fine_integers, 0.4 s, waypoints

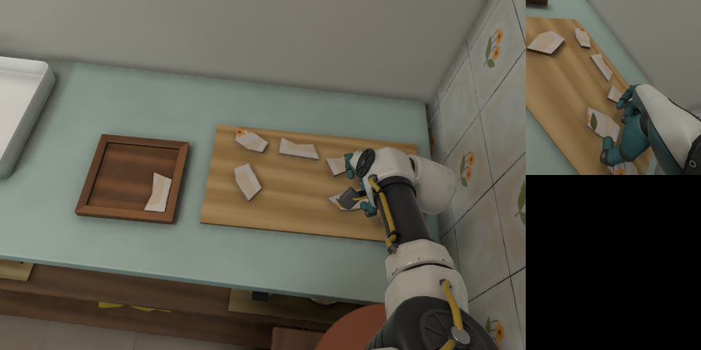R 323 -690 48, 0 0 -100, 99 -13 0, 34, tips 15 13 109, 15 80 110, 6 44 74, -10 41 66, -21 39 59. Base. Camera 25 -333 779, 47 -24 -85, -39 -92 4
32324,-68956,4819,-23608,-20693,48,3393,1542,1310,10929,1524,8050,10987,609,4355,7385,-1035,4052,6593,-2112,3916,5923,0,0,0

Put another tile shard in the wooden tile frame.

32390,-69018,1049,-23630,-20714,20,3435,1540,1302,10933,1499,8033,10979,610,4356,7396,-1039,4051,6589,-2147,3917,5881,-5,-2,-2
